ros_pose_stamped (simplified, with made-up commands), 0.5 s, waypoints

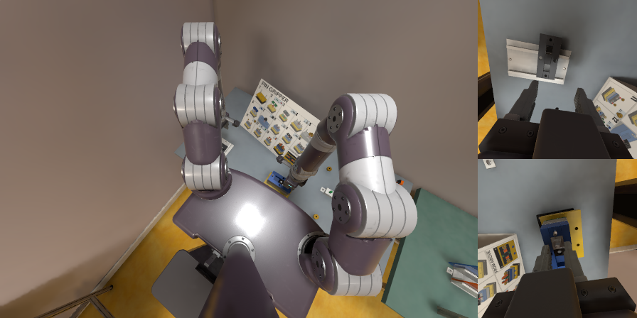R 284 -36 153, 0 0 -100, -100 0 0, 25. L 325 380 148, 1 1 -100, 100 -1 1, 65. Base. Camera -10 35 922, 31 22 -92, 57 -82 0
right_pose: {position: {x: 0.2837, y: -0.0358, z: 0.1533}, orientation: {x: -0.706, y: 0.709, z: -0.002, w: 0.001}}
right_gripper: {position: 0.0249}
left_pose: {position: {x: 0.3250, y: 0.3801, z: 0.1481}, orientation: {x: -0.711, y: -0.703, z: -0.004, w: 0.000}}
left_gripper: {position: 0.0652}
base: {forward: 0.0000, left: 0.0000, turn_left: 0.000}

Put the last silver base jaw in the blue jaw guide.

right_pose: {position: {x: 0.2808, y: -0.0349, z: 0.1541}, orientation: {x: -0.706, y: 0.709, z: -0.002, w: 0.001}}
left_pose: {position: {x: 0.3221, y: 0.3812, z: 0.1487}, orientation: {x: -0.710, y: -0.704, z: -0.002, w: 0.000}}
base: {forward: 0.0269, left: -0.0254, turn_left: -0.003}
